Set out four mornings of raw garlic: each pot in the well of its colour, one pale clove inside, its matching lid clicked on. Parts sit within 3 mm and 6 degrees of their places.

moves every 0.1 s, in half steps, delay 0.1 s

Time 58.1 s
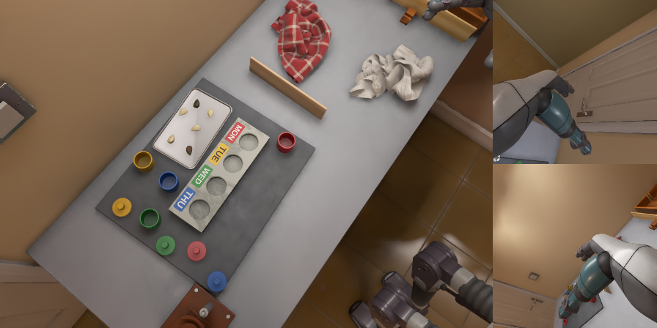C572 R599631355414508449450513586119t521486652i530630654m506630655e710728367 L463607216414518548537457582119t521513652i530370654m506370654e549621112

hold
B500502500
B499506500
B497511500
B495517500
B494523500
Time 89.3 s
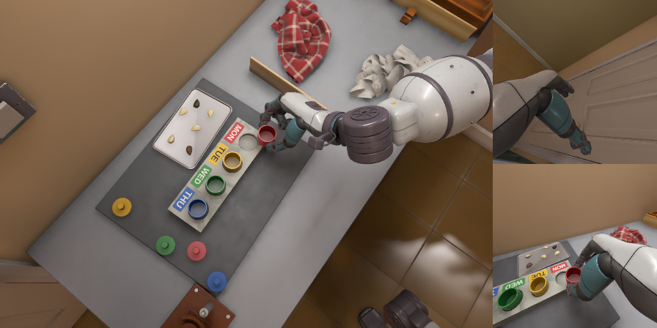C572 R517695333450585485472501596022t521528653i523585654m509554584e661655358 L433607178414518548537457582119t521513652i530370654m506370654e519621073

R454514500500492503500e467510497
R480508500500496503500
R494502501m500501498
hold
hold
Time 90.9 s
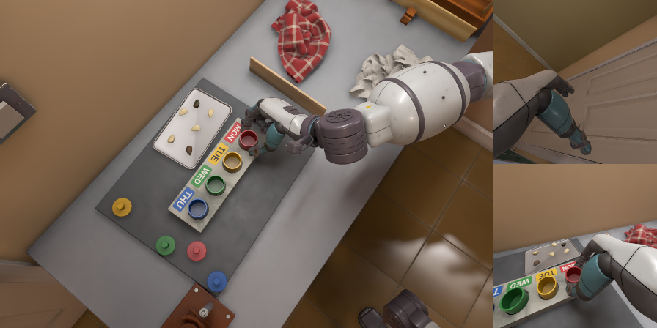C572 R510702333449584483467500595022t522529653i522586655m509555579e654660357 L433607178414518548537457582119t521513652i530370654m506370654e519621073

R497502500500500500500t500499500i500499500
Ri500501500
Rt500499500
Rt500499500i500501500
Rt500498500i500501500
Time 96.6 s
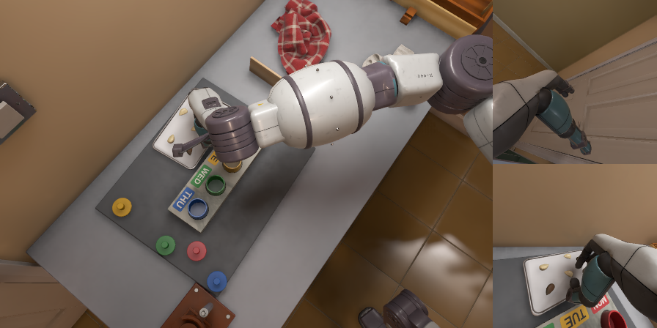C572 R480705341489599501475497597014t524533633i526581634m508554592e606646342 L434607178414518548537457582119t521513652i530370654m506370654e519621073

R482534504505502484500t500505499i500496499m500500498
R492530504t500502500i500500501m500500501
R500518503501500498500i500499500m500499500
Ri500502501m500500501
hold
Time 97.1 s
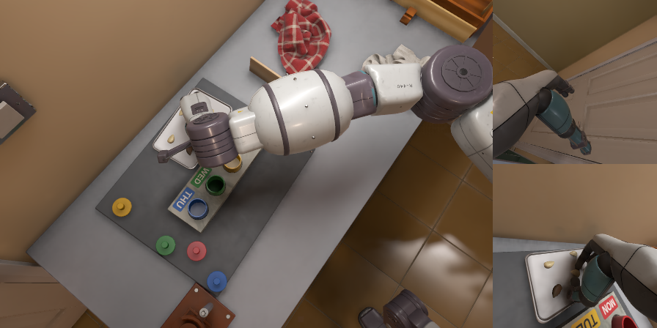C572 R478712342499600504476496597010t524536633i526579635m508554593e598647337 L433607178414518548537457582119t521514652i530370654m506370654e519621073

hold
hold
R499502502t500501500i500499500
Rt500504500i500496500
R499502502t500505500i500495500
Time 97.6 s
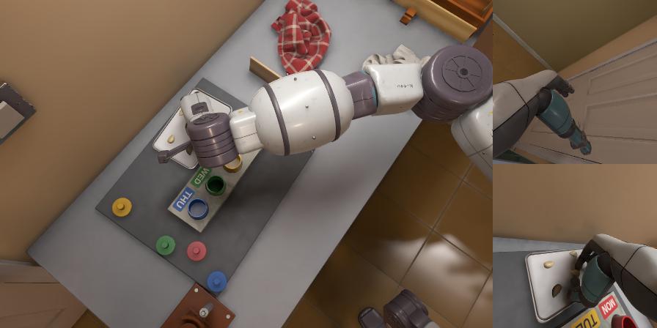C572 R478712342499600504476496597011t524536633i526580635m508554593e598647337 L433607178414518548537457582119t521514652i530370654m506370654e519621073

Ri500495500
Ri501495500
Rt500502500i501496500
Rt500502500i501496500
Rt500499500i500501500
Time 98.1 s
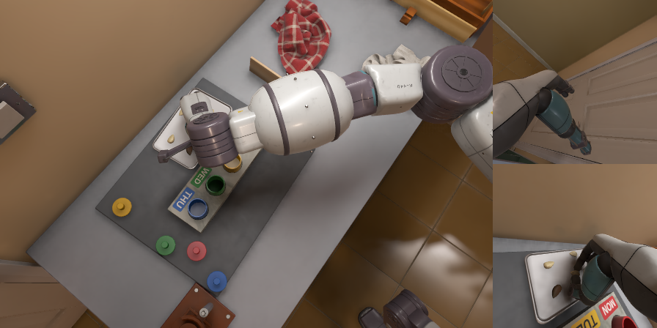C572 R478712342499600504476496597002t524541633i527573635m508554593e598647337 L433607178414518548537457582119t521514652i530370654m506370654e519621073

Rt500500499i500499499m500500499
Rt500502499i500498499m500500496
R501496498
R502478491496496505500t500503499i500497499m500500496
R503460477493492512500m500500496
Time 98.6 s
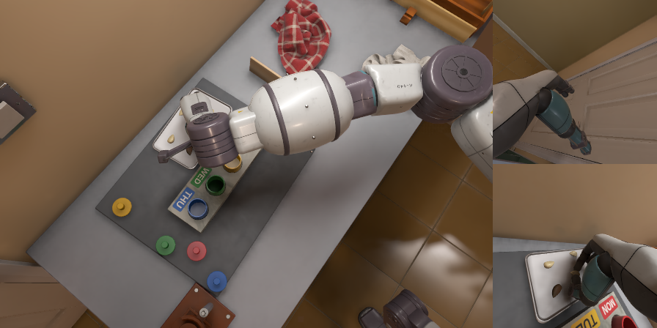C572 R478711342499600503475496597001t524542633i527572635m509554589e598647337 L433607178414518548537457582119t521514652i530370654m506370654e519621073

R506452447492486519500m500500496e541486525
R509456418489482524500m500500496e541490525
R511464402487480526500m500500496e546500526
R510474396487480526500e537516521
R510480393487480526500m500501498e534522519
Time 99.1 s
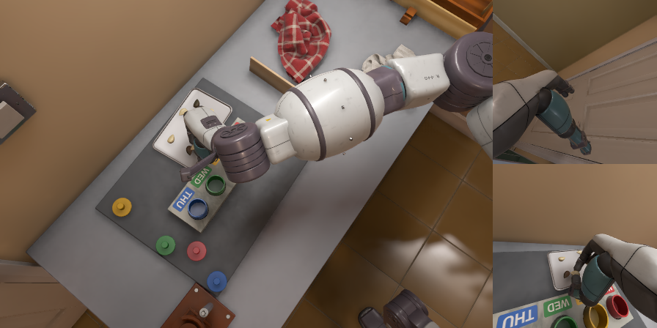C572 R479701324480598494463498593001t524542633i527571634m509554582e607645343 L433607178414518549538457582119t521513652i530370654m506370654e520621073

R510480393486480527500e529524515
R511480395485480526500e526526513
R512486397486480525500e518532509
R509502418488484521500e517536508
R504516442490488515500
